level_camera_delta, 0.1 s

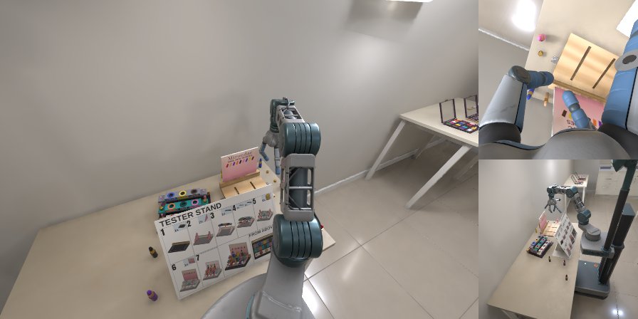R 165 549 691, 0 100 -1, -100 0 -6, 27, tips 0 -23 157, 124 0 138, 0 23 157, -124 0 138. Base. Camera 759, 0 63 78, 100 0 0

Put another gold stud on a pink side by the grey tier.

R531539521501499500499t500501500i500500500m500499500r500500500
